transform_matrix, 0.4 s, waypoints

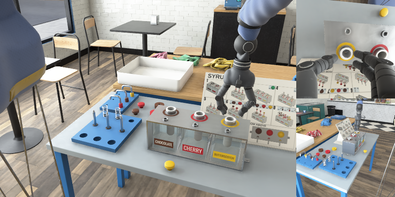R 508 -733 210, 0 5 -100, 14 99 5, 40, tips 0 -32 176, 15 31 178, -15 31 178. Base. Camera -485 -648 727, 87 23 -44, 24 -97 -2
matrix: -0.990 0.139 0.004 0.508 0.139 0.989 0.047 -0.733 0.003 0.047 -0.999 0.210; gripper: 0.040; thumb: 0.000 -0.032 0.176; index: 0.015 0.031 0.178; middle: -0.015 0.031 0.178
base: 0.000 0.000 0.000

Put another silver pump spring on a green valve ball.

matrix: -0.990 0.139 0.001 0.524 0.139 0.989 0.047 -0.675 0.005 0.047 -0.999 0.246; gripper: 0.043; thumb: 0.000 -0.034 0.176; index: 0.015 0.032 0.178; middle: -0.015 0.032 0.178
